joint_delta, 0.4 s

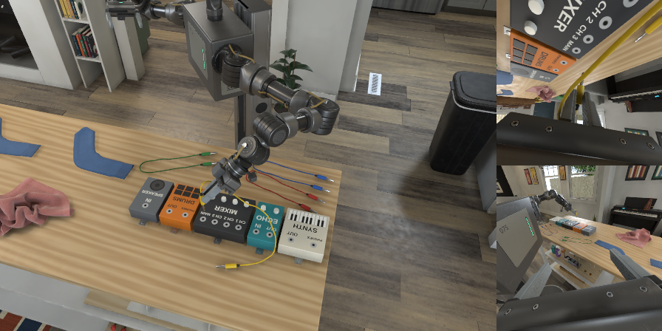R joints 52 64 -5 131 -58 43 -96, 369 -223 317, 3 95 -30, 98 4 20, 110. L joints 96 118 -79 110 -57 10 72, 351 677 162, 75 -3 -66, 18 97 17, 12. Torso joints 648. Base. Camera 541 1407 1058, -29 -64 -71, -91 41 0

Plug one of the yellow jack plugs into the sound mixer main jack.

R501500500500500500501500 L542518390528574447614488 T499 B500500500
